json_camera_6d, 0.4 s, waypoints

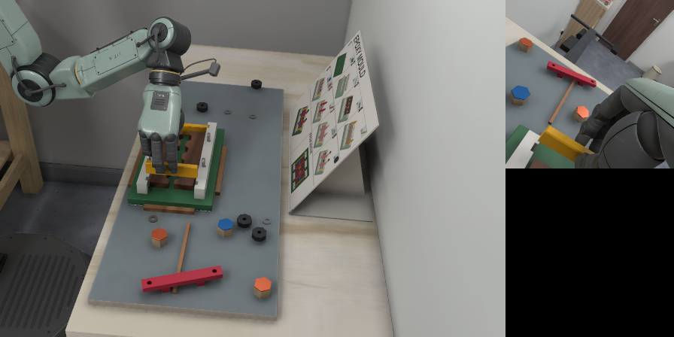R -178 -12 1206, -5 79 61, -12 60 -79, 7, tips 19 42 149, 31 67 150, 8 69 150, -14 52 68. Base. Camera 892, 7 -77 -64
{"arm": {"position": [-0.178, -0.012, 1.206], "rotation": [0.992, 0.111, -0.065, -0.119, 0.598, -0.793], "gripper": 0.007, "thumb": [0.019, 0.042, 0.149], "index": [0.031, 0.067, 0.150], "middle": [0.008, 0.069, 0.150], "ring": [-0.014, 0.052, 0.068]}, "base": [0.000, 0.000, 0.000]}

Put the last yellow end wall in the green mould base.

{"arm": {"position": [-0.181, -0.005, 1.217], "rotation": [0.991, 0.118, -0.060, -0.119, 0.602, -0.790], "gripper": 0.000, "thumb": [0.020, 0.054, 0.145], "index": [0.030, 0.061, 0.148], "middle": [0.008, 0.065, 0.147], "ring": [-0.014, 0.052, 0.068]}, "base": [0.000, 0.000, 0.000]}
